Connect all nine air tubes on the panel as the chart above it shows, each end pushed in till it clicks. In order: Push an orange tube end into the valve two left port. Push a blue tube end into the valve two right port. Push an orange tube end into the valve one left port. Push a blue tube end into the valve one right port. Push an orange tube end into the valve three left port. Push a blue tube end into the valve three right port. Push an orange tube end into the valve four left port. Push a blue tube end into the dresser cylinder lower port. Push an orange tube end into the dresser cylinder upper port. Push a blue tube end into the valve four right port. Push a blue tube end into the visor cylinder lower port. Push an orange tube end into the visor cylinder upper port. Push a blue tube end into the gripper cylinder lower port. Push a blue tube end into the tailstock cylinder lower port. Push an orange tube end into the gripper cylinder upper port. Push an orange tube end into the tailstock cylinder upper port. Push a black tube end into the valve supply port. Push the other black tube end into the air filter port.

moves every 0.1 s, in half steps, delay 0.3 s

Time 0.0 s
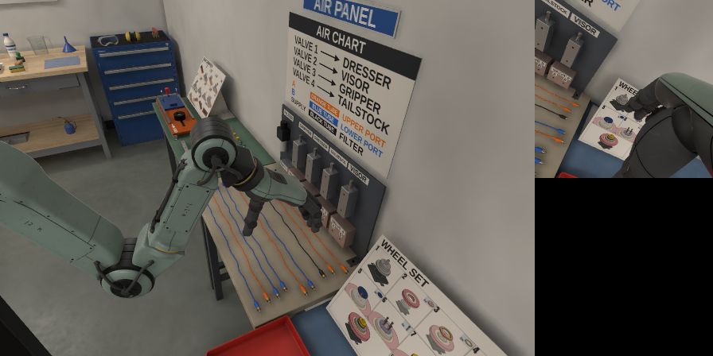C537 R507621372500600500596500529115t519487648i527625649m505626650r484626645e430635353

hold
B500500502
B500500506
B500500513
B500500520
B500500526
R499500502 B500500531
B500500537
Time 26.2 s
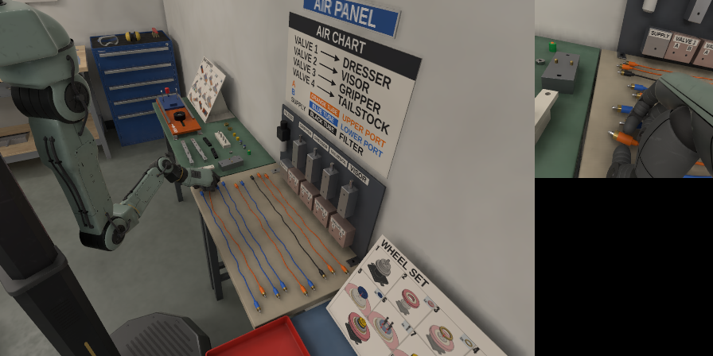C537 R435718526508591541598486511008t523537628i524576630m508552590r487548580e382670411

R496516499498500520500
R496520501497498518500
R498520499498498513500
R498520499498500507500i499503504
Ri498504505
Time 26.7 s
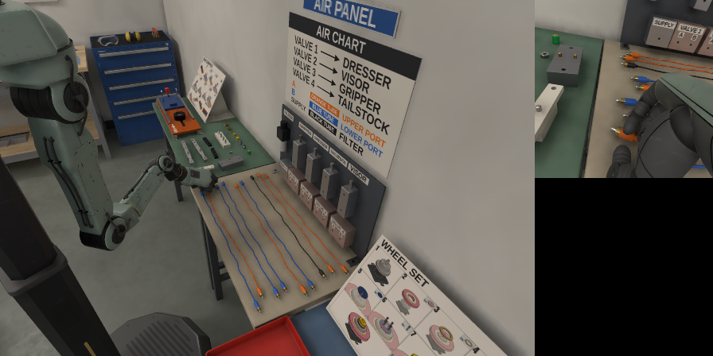C537 R432719526498592540599497511007t523537628i524574627m508552590r487548580e382670412

Ri498505506
hold
Ri498506507
Ri498506507
Ri498507507
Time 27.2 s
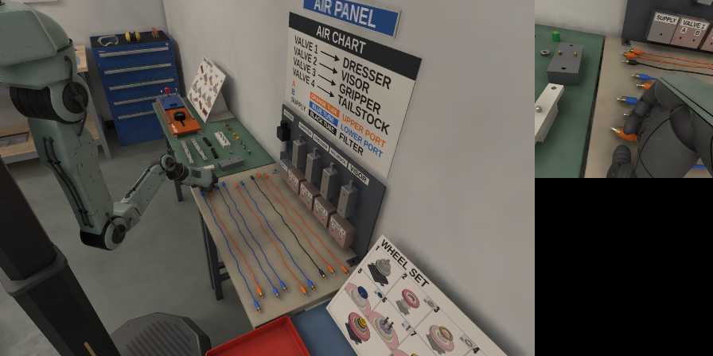C537 R432718526497592540599498511007t523537628i524574628m508552590r487548580e382670413

R498518499
R498516499
R498516501i498508506
R500516500
hold
Ri498508505
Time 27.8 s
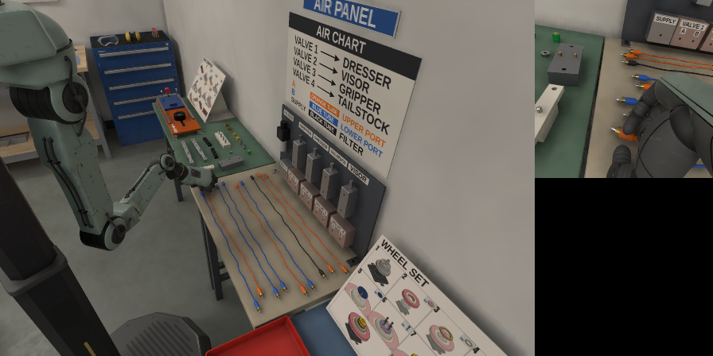C537 R432718525497592540599498511008t523537628i524575630m508552590r487548580e382670412

Rt500501500i498507505
R502522499
R502526499
R500528500
hold
hold
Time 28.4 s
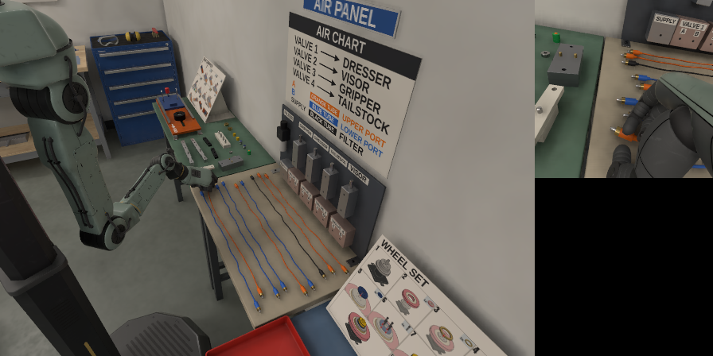C537 R432718525497592540599498511007t523537628i524575631m508552590r487548580e382670412

Rt500502500i500499502
Rt499504500i500496501
Ri500496501
Rt500503500i500498502
R496520499t500503500i499500504
Rt500503500i499501505
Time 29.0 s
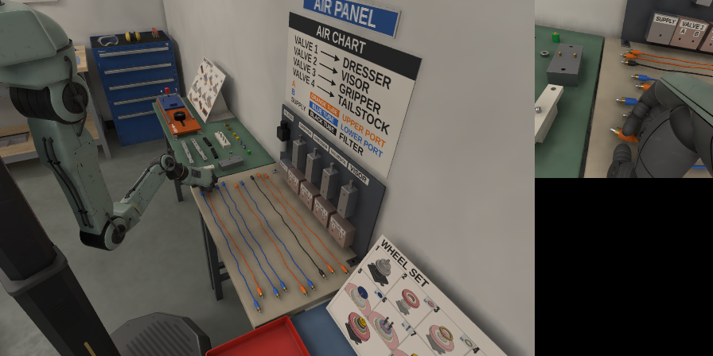C537 R432718525497592540599498511003t522539628i525570628m508552590r487548580e382670413

Rt500504500i499502505
Rt500504500i499501505
R502516499t500505500
Rt500505500
Rt501502499i499504504
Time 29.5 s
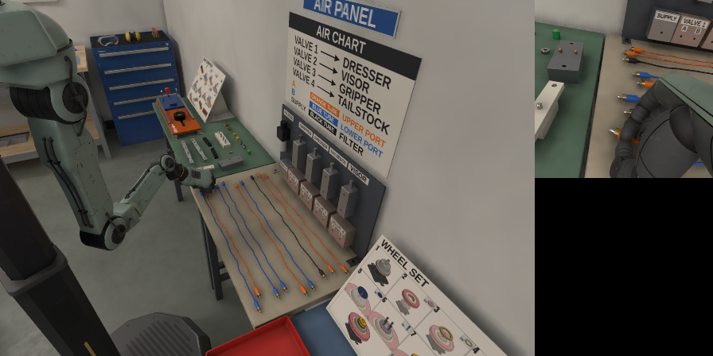C537 R432719525496592540599499511000t522544629i526561626m508552590r487548580e382670412

Rt501504498i500502503m500500498r500500498
Rm500500496r500500497
Ri499502503r500500496
Rm500500496r500500497
Rt500503498i499503503m500500498
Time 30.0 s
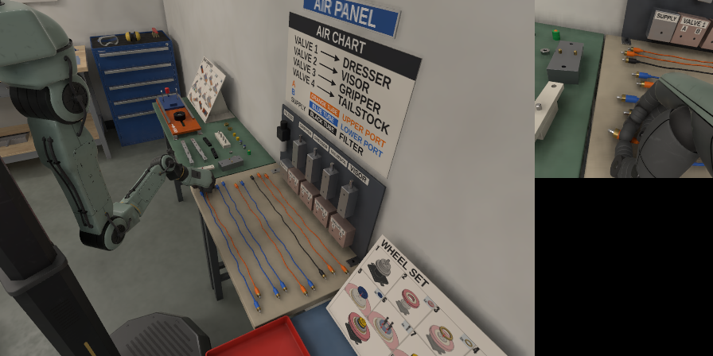C537 R432719525496592540599499511000t522545630i526560627m508552589r487548579e382670412

Rt500498499i498508504m500500501r500500501
Rt500493500i498514503m500500503r500500504
Rt500492501i497515504r500500505
Rt500494500i497517506m500500503r500500503
Ri497517507
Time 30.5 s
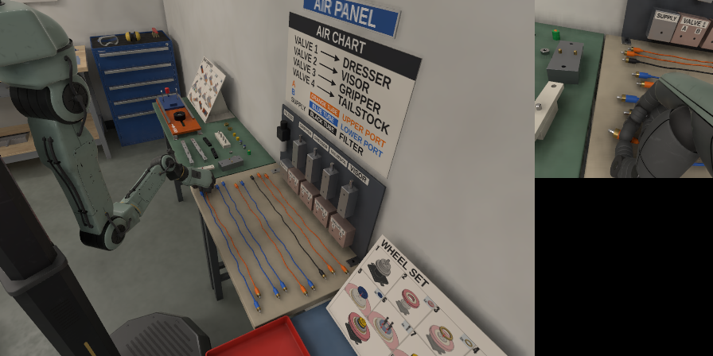C537 R432719525496592540599499511000t522544629i526561627m508553585r487548575e382670412

Ri497517508m500500502
Ri497514508
R499516498i497511508
R499512498
R499508498
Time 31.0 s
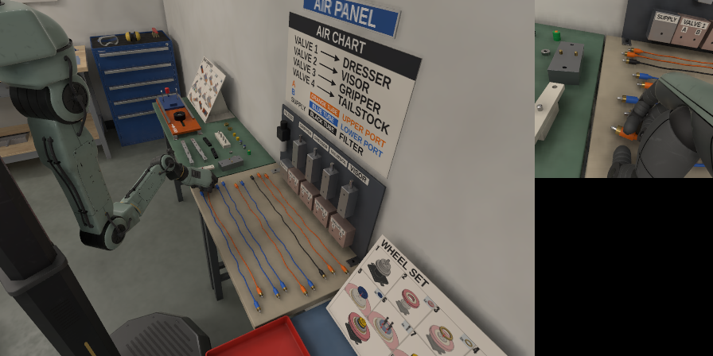C537 R432719526497592540599499511009t522537629i524576627m508552589r487548580e382670413

R499498498i498507506
R499490498i498505505
R501484498499498502500i499502503
R502480493499496502500i500498500
R502476487501494502500i501493496
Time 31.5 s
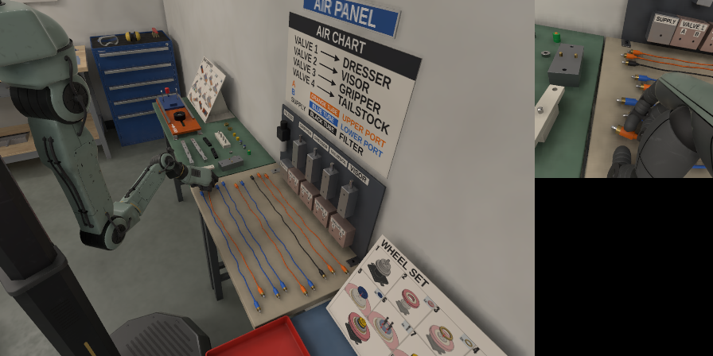C537 R432717525496592539599499511012t522536629i522583634m508553590r487548580e382670412

R505476482500494500500i501493496
R506480479500494500500i501495497
R506488479500494500500
R502496485i500499499
R502500493i500499499
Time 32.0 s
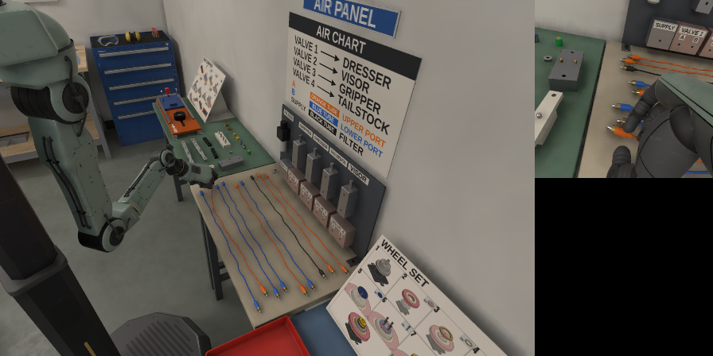C537 R432711523494592539599500515010t522536629i523579632m508553590r487548580e381670410

hold
R500502500
hold
hold
R509506510501492498500
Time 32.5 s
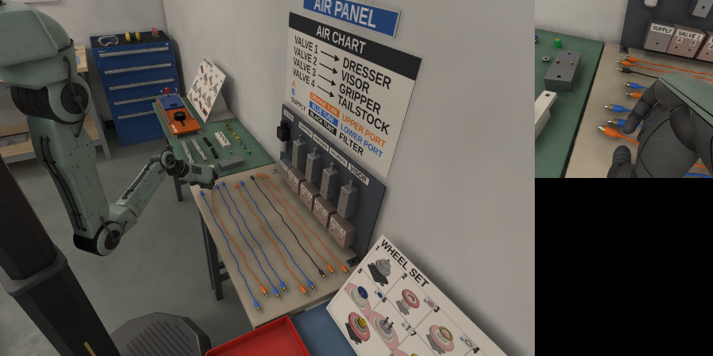C537 R433710519493592538598500518009t522537629i523576631m508553590r487548580e380670407

R518510519502482493500
R525514528502478493500
R528516529502478493500
R522518523502484493500
R509520510503492495500
R501518504
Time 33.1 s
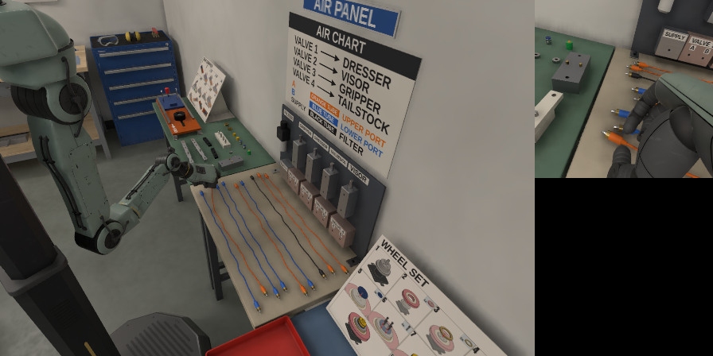C537 R437712524491592538595496530009t522536629i523576631m508553590r487548580e381670411

R498518499
R491512498
R485504498
R482500497
R482500497
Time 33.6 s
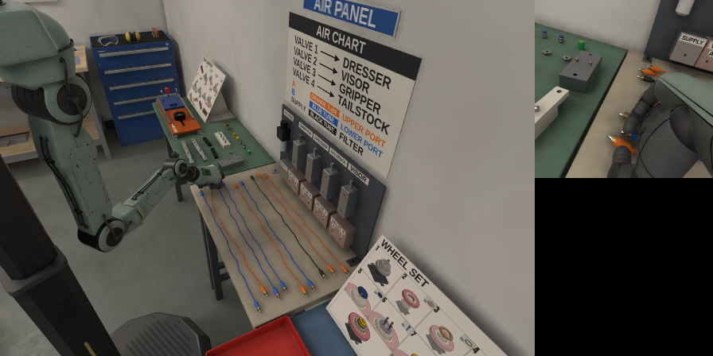C537 R439718526492592539593493536009t522537629i523576631m508553590r487548580e381670411

R482500497500498500500
R484502496
R487508500499500504500
R492514500497500509500
R496514499497500509500
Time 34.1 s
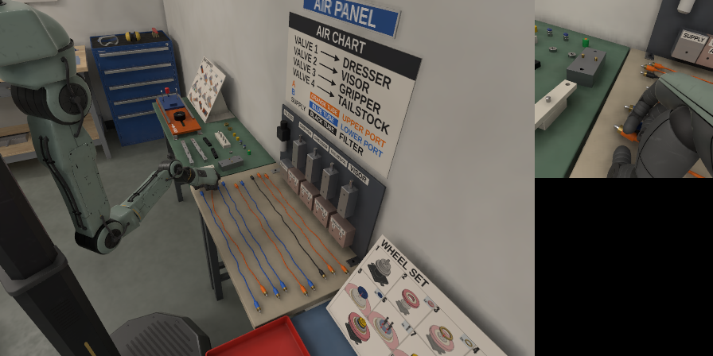C537 R434718525492592539593493536009t522537629i523576631m508553590r487548580e380670408

R498518499496500507500i500501501
R498518499
Ri499503503
Ri498504503
R499516498497500505500i498505504
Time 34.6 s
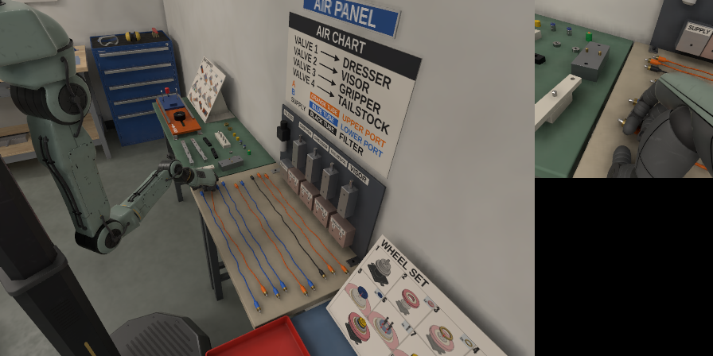C537 R432719525487592538593498536007t522537629i524574628m508553590r487548580e380670410

hold
Ri498506504
hold
R501514498i498506504
R501510498i498506504
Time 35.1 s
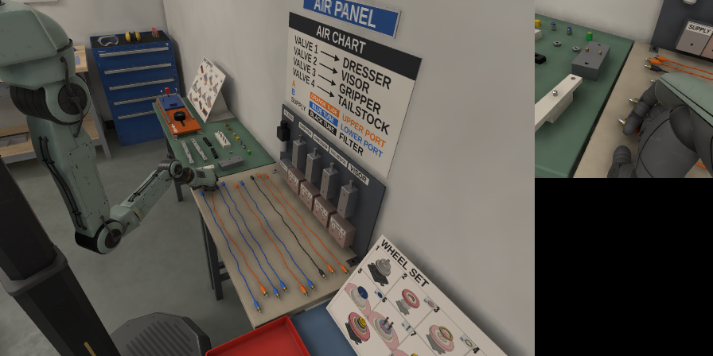C537 R432719525487592538593498536008t522537629i524574629m508553590r487548580e380670410

R501510498i498506504
hold
hold
Ri499504502
hold
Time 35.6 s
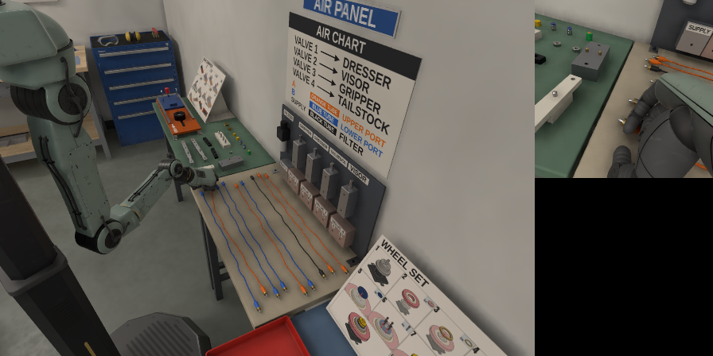C537 R432718525487592538593498536009t522536629i523577631m508553590r487548580e380670410

Rt501501500i500500501
R500518500t500502499i500497499m500500499r500500499
R500520500t501504498i501495498m500500496r500500497
R498520499t500504498i500496498r500500496
Rt500499501i499503502m500500502r500500501
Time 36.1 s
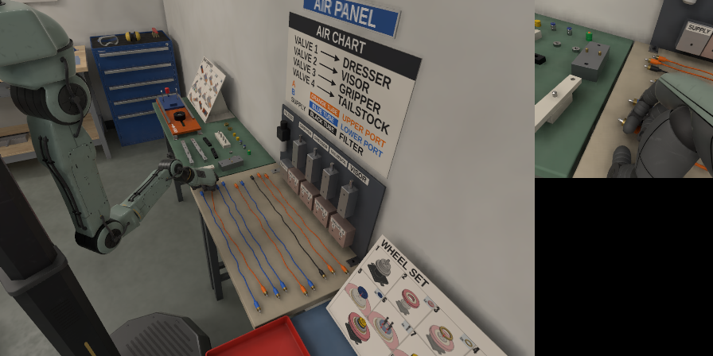C537 R432718525487592538593499536009t522537629i523577631m508553590r487548580e380670410

Ri499506504m500500503r500500503
hold
Rt500499500i498507505m500500501
hold
Ri498506504
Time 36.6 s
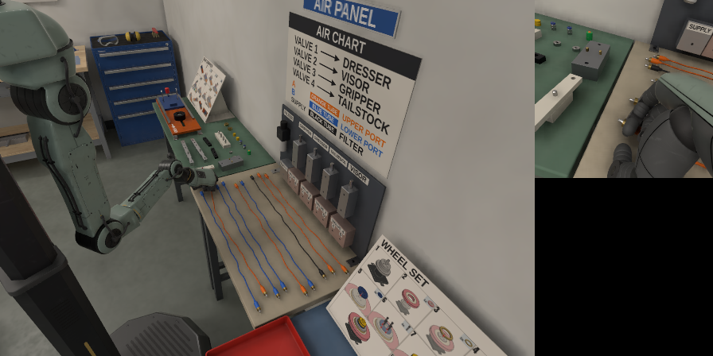C537 R432719525487592538593498536005t522538629i525572628m508552589r487548579e380670410

Rt500504500i499501502
Rt500506500i500497501
R501518498
Rt500504500i500497502
Ri500498502
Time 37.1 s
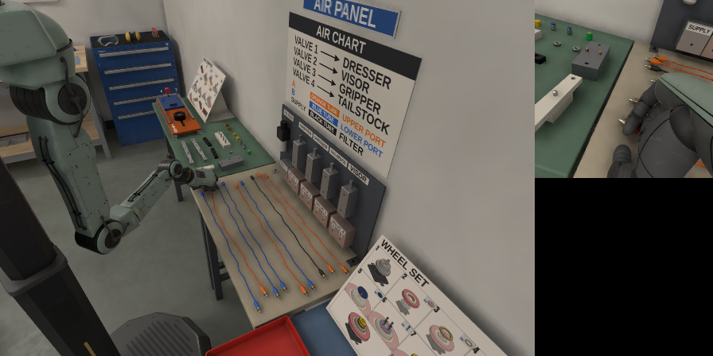C537 R432719525487592538593498536005t522538629i524573629m508552590r487548580e380670409

Rt500503500i500498502
Rt500504500i500497502
Rt500504500i500497502
Rt500504500i500497502
Rt500502499i499500500r500500499
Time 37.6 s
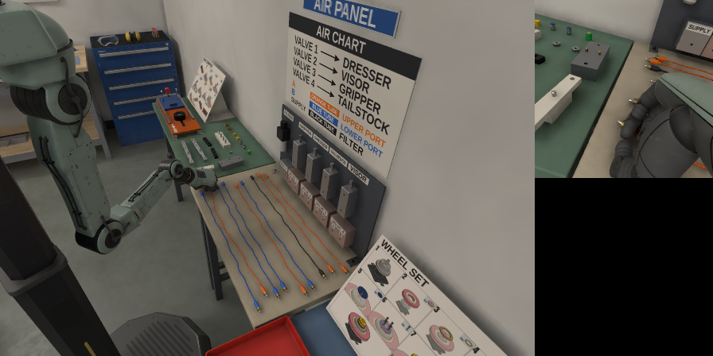C537 R432719525487592538593498536000t522545629i525567629m508552590r487548580e380670410

Rt501503498i500499499m500500497r500501497
Rt500503498m500499496r500500496
R497518497m500500496r500500496
Rm500500497r500501497
Rm500501497
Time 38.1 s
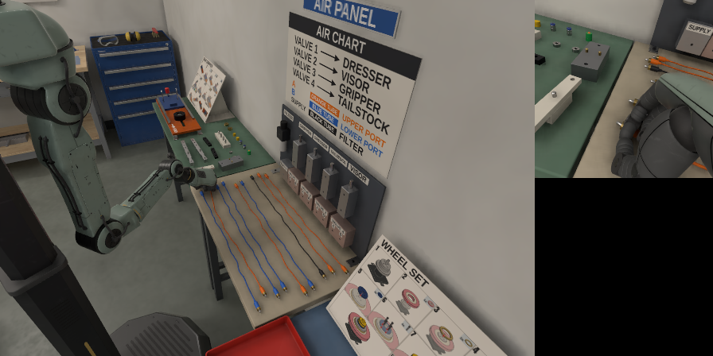C537 R432719526487592538593498536000t522548629i525564629m508552589r487549578e380670410

Rt501502499
Rt500497500i499504501m500500501r500499502
Rt500490501i498510501m500499504r500499504
Rt500489502i498512502m500499505r500499505
Rt500492500i498511502
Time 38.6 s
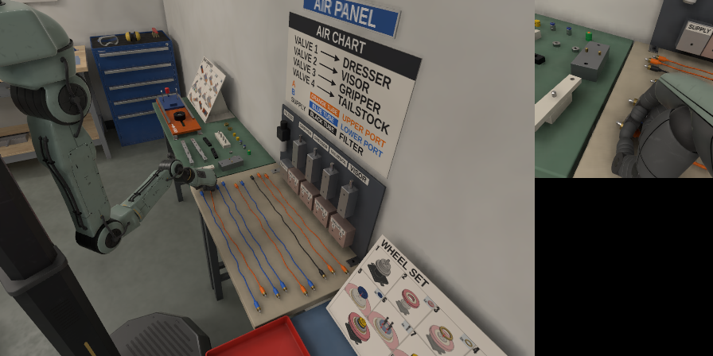C537 R432719526487592538593498536000t522548629i526564629m508553583r487549574e380670410

Ri498509503m500501503
Ri498508503
Ri498507504
R501516498i498507504
R501510498i498506504
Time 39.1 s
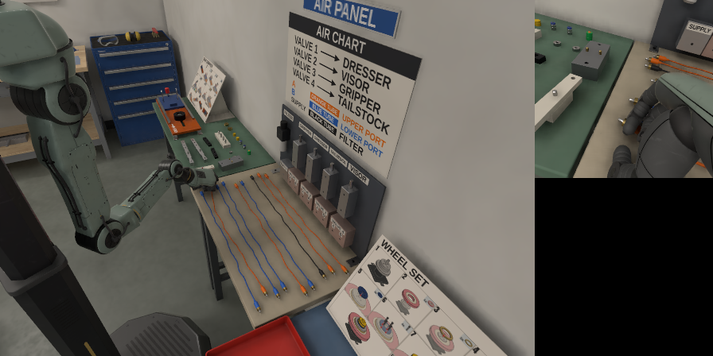C537 R432719525487592538593498536007t522537629i524575628m508553590r487548579e380670410

R499504498i498506504
R499494498
R501486498i499503503
R503478497499498502500i500499501
R503474495500496500500i501495498
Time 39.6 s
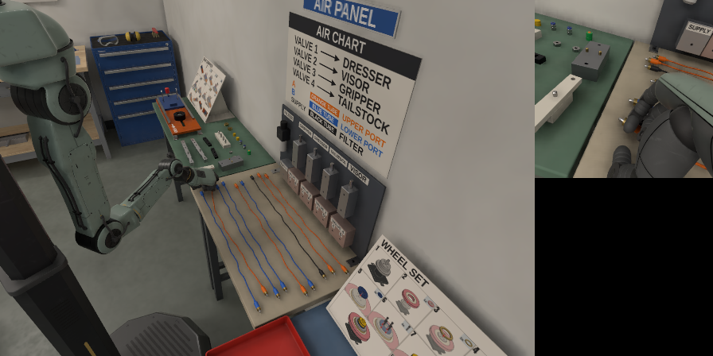C537 R432718525486592537593499536011t522537629i523581632m508553590r487548579e380670410

R503476491500494500500i501495497
R507478488500494500500
R511480482500494500500
R511486480500494500500
R508494485500496500500
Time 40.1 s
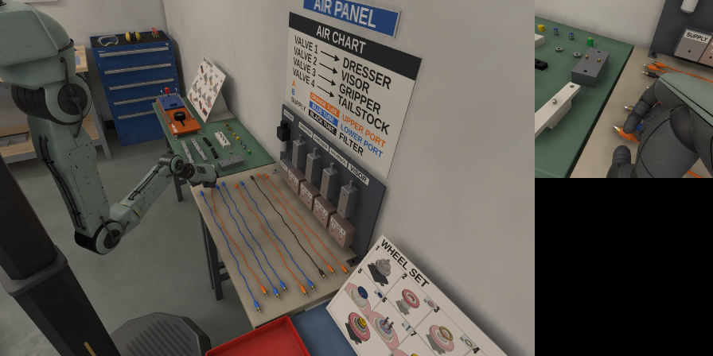C537 R433712523485592536592500539009t522536629i523577631m508553590r487548579e380670409

R504500493
R503502497
hold
hold
hold
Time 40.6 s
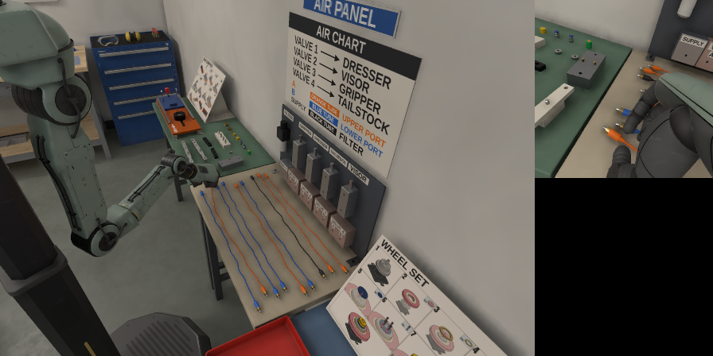C537 R435710520483592536590500543009t522537629i523576631m508553590r487548579e378670407

R505506511501502498500t500499499i500498499m500500499
R513512521503504495500t501502499i501496499m500500496r500500497
R517516528502504493500t500498500i500499500m499500500r500500501
R517518528503504491500t500500501i500502501m500500501r500500501
R510520520m500500502
R502520508
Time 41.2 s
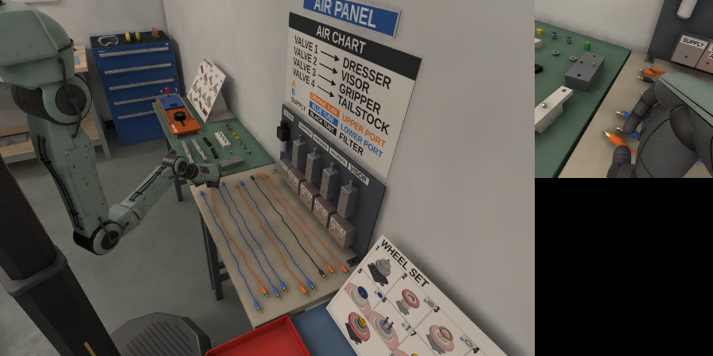C537 R438712524487592537591496541007t523537628i524574630m508553587r487548578e380670410

R500518500
R498516499
R493510498
R487504498
R482502497
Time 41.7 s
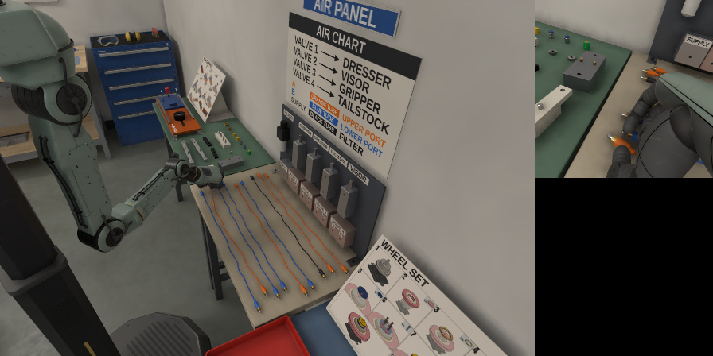C537 R439717526490592538592494540009t522537629i524576631m508553589r487548580e381670412

R482502495
R484502494
R485504498
R489508499499500504500i499500500
R493514498497500509500
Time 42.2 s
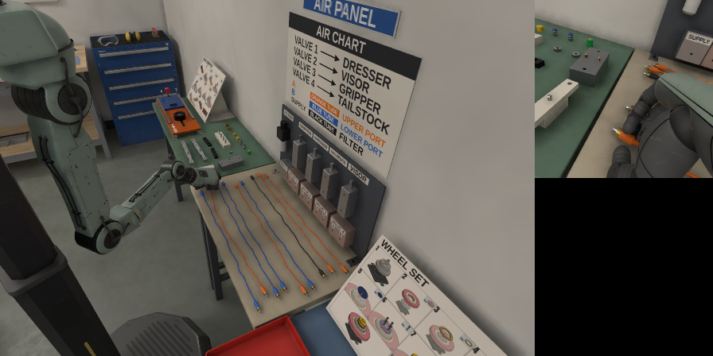C537 R435718525490592538592493540009t522537629i524576631m508553589r487548580e380670409

R496520499495500510500
R498522499494500508500i499502502
R497522497
hold
Ri498505505
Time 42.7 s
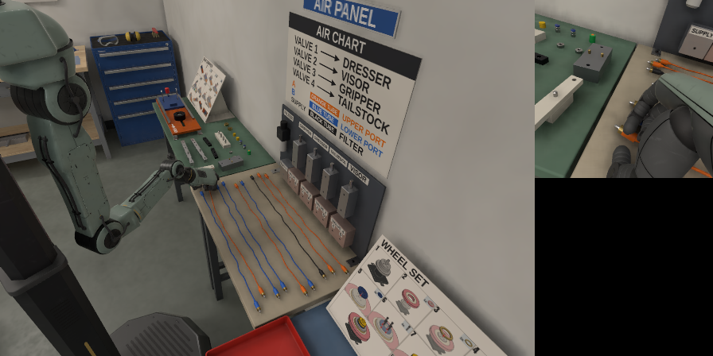C537 R433718526486592537592498540008t522537629i524574628m508553589r487548580e380670410

Ri498506505
Ri498507506
R497516497
R499512496i498508507
Ri498508507
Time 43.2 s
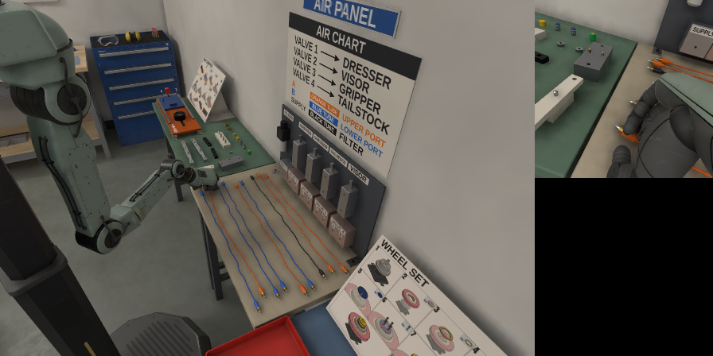C537 R433719525486592537592498540007t522537629i524573627m508553589r487548580e380670410

Ri498508506
Ri498507505
hold
Rt500501499i499503502
R498522499i499502502
R498526499t500501500
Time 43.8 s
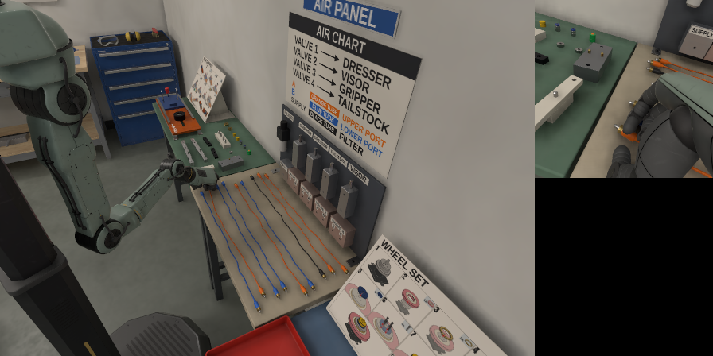C537 R433718525486592537592498540009t522537629i524576630m508553589r487548580e380670410

R498526499
Ri499503504
R495524497i499503505
hold
Ri498504506
hold
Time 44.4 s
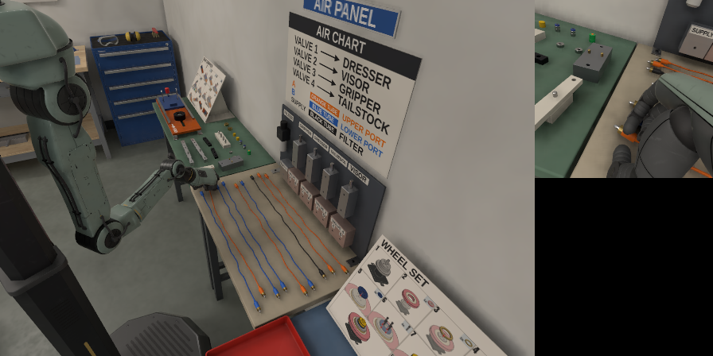C537 R433718525486592537592498540007t523538629i524574629m508553589r487548580e380670410

Ri498506506
Rt500501500i499504505
Rt500504500i500499503
Rt500505500i500497502
Rt500505500i500497502
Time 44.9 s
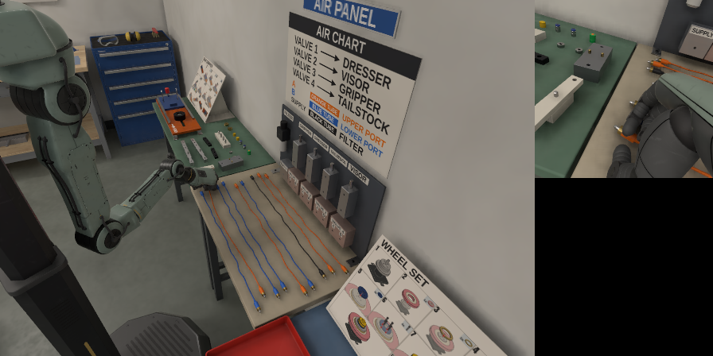C537 R433718525486592537592498539005t523538629i524572629m508553589r487548580e380670410

R499522496t500504500i500499503
Rt500504500i500499503
Rt499504500i499499504
Rt500504500
Rt500502499i499503503
